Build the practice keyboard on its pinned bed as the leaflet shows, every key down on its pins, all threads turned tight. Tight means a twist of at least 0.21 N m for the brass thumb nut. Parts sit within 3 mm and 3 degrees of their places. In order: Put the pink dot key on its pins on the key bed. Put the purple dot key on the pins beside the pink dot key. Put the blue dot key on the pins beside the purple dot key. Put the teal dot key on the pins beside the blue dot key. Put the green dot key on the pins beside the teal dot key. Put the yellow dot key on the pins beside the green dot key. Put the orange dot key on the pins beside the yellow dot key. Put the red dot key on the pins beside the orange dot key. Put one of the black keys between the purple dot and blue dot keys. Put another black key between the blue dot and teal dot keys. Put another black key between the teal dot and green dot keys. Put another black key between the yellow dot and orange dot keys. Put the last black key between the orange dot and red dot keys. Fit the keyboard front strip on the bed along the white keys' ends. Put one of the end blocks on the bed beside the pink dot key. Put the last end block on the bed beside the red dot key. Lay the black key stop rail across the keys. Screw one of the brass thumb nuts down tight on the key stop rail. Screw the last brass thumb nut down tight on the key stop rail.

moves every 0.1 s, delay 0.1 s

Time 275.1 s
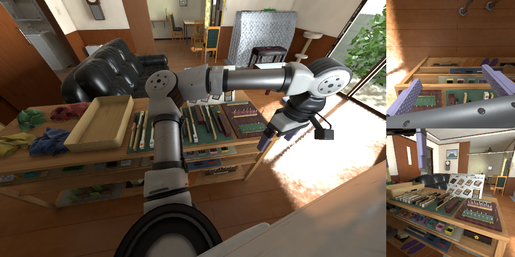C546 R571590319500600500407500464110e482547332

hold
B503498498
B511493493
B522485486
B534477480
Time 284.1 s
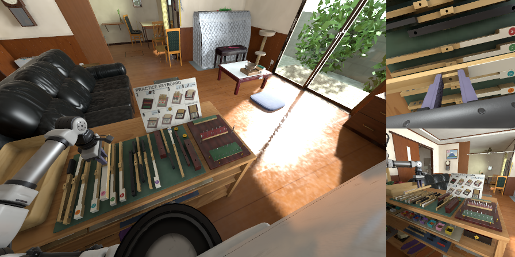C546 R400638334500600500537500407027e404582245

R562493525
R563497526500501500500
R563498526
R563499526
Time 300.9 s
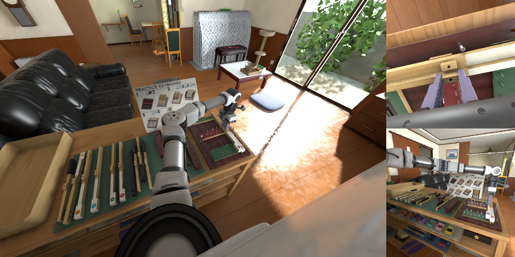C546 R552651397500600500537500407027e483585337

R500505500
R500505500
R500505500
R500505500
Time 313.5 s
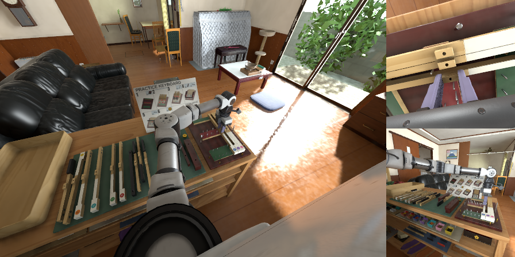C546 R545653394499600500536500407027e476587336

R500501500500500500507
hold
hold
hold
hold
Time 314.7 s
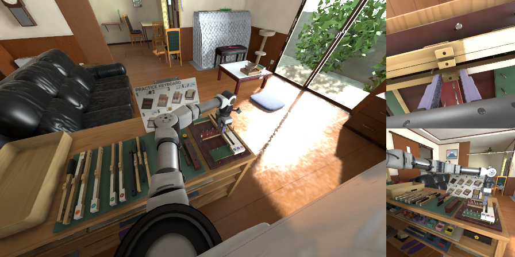C546 R545650394499600500536500407034e476585336

R479477492
R462481485
R449485479
R439490475
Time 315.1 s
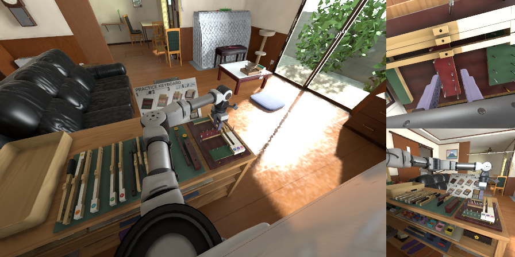C546 R529641388500600500536500407037e461581332

R436494474
R435497473
R435499473e445502461
R435500473e450503458
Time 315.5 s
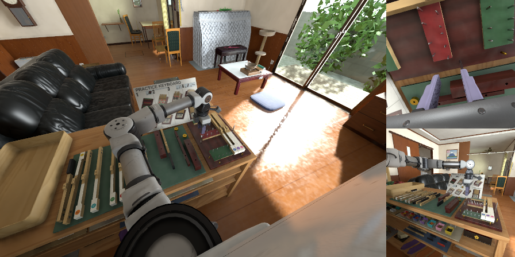C546 R503639377500600500536500407037e437579318

R435501473e454501456
R435500473e457499452
R435502473e461503450
R436499474
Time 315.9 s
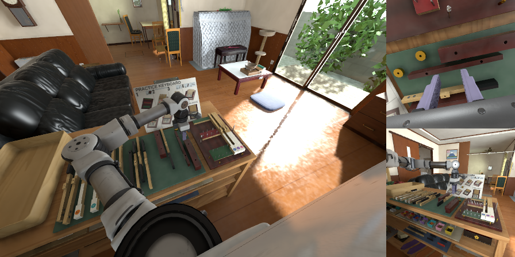C546 R476640366500600500536500407037e420581299

R436501473
R436499473
R436500474
R436500474
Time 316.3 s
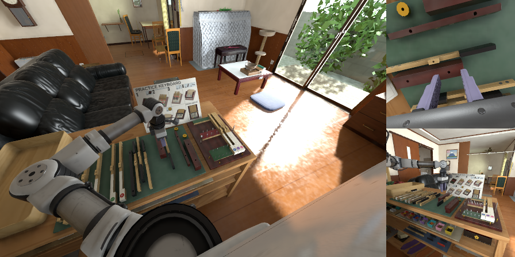C546 R454640357500600500536500407037e409580278

R436500474
R436500473
R436500473500501501500e493500456
R436500473e495501459
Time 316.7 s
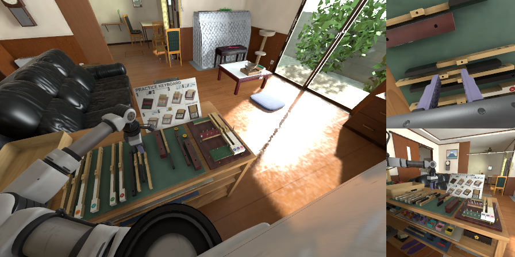C546 R428640346500600500536500407037e404579258

R436500474500500500500e498502464
R436500474
R437501474
R438506474
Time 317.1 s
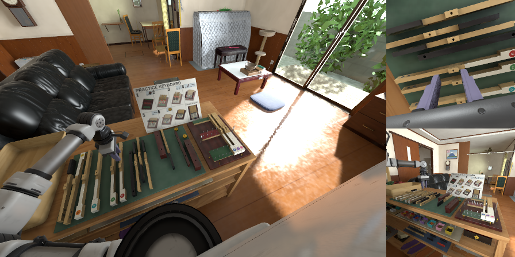C546 R398641334501600500536500407037e404581244

R440507476
R448511479
R459514484
R474516490
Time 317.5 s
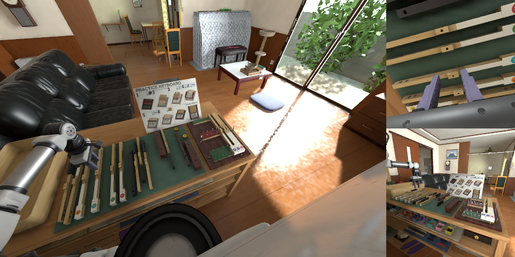C546 R380645327501600500536500407037e404582239

R487515495
R496510499
R499504500
hold
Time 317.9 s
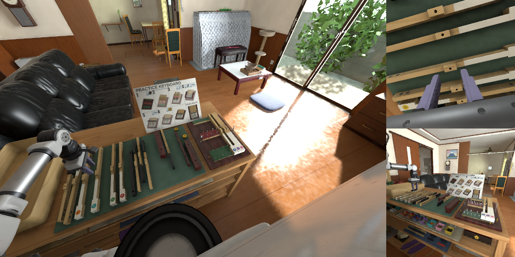C546 R377649325500600500536500407037e404584239

hold
R500508500500499500500
R499516501
R499522501500499500500
R500522500e501515501
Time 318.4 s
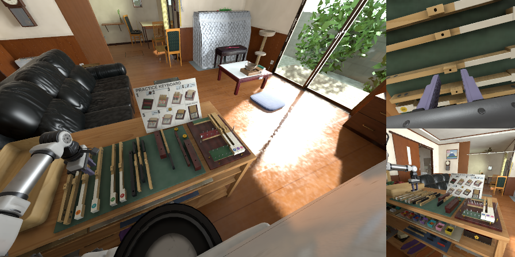C546 R377653325500600500536500407037e404586239

R500519500
R500514500
R500507500
hold
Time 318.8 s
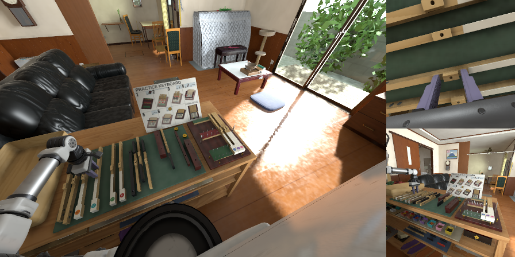C546 R377660325500600500537500407037e405589240

hold
hold
R500500500500500500462
hold
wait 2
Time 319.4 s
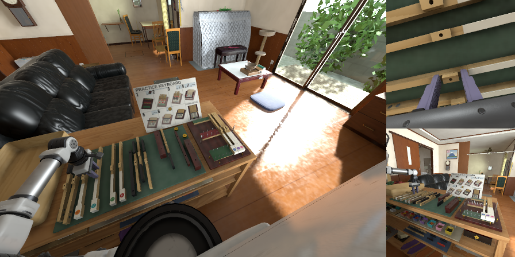C546 R377660325500600500537500407028e405589240

hold
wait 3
R500489500
R502477501
R508462503
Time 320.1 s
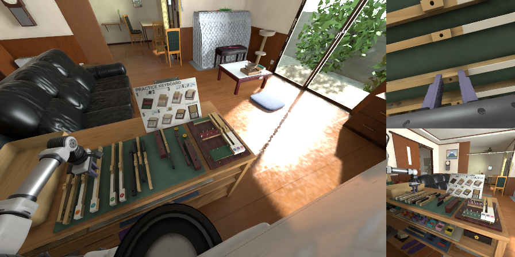C546 R377654326500600500537500407027e404587239

R517454507
R530455512
R543462517
R553472522
